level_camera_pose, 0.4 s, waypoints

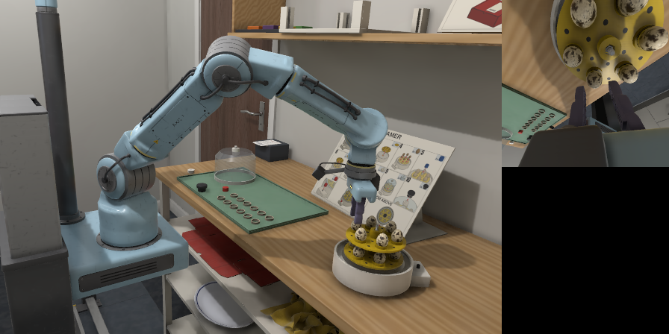R 257 367 864, 0 100 1, -3 1 -100, 32. Base. Camera 514, 1 30 96, 100 -4 0
R564592466500600501497501400032 B500500500

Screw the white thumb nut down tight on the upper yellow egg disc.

R554586482500600501503501400032
